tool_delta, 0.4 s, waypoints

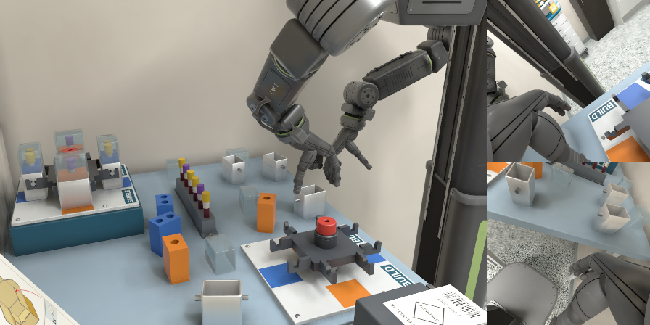R 272 449 1082, 38 90 -22, -92 39 0, 81, tips 13 -10 103, 18 89 104, 3 90 105, -11 90 102, -24 88 86. L 140 359 809, 0 100 -1, -89 0 -45, 75, tips 12 5 104, 20 -83 106, 5 -83 105, -8 -33 56, -18 -33 50. Base. Camera 1287, 0 36 93, 100 0 0

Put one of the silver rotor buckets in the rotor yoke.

R499501500500500500500t500500500 L429462516500500499501t500501500i501499499m500500500r500500500l500500499
